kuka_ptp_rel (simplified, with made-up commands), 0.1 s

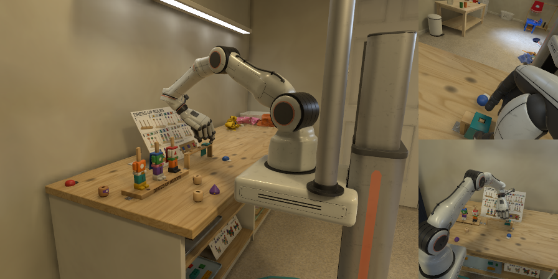R joints 20 55 63 -68 116 135, 582 -349 104, 0 -37 -93, -100 -1 1, 26, tips 21 33 176, 21 100 178, 9 62 106, -14 57 94, -31 56 84. Torso joints 491. Base. Camera -113 870 415, 47 -86 -21, -88 -48 0

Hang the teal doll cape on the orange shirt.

PTP_REL {A1 0.09, A2 0.42, A3 0.02, A4 0.30, A5 -0.62, A6 0.48}
GRIP(19.9)
SET_thumb({thumb_x 0.0, thumb_y 1.0, thumb_z 0.0})
SET_index({index_x 0.0, index_y -1.1, index_z 0.0})
